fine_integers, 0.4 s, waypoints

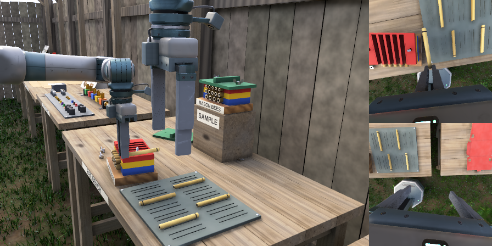R 482 -362 321, 0 0 -100, 0 -100 0, 128. L 471 70 125, 0 0 -100, 16 -99 0, 12. Base. Camera 316 -872 495, 34 90 -28, 94 -35 2
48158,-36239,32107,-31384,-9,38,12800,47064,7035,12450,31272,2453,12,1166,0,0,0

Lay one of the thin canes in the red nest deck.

48160,-36153,32141,-31391,-8,33,12800,46037,18873,13886,31391,942,-44,682,-3,9,1
